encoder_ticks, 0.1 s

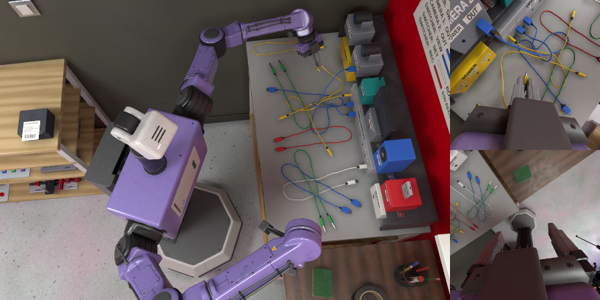R joints 139 26 66 82 90 121 -172, 490 -114 436, 0 0 -100, 0 -100 0, 94. L joints 135 108 50 75 -50 -89 -46, 407 663 136, 45 -26 -85, -61 -79 -8, 10. Torso joints 817. Base. Camera 423 -266 1528, -17 32 -93, 95 31 -7
3627,2344,2804,2976,3077,3426,88,94,3589,3282,2618,2896,1481,1037,1526,10,817,0,0,2048

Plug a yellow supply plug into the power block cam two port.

3627,2344,2804,2975,3077,3426,87,94,3594,3273,2563,2889,1359,1218,1656,0,816,0,0,2048
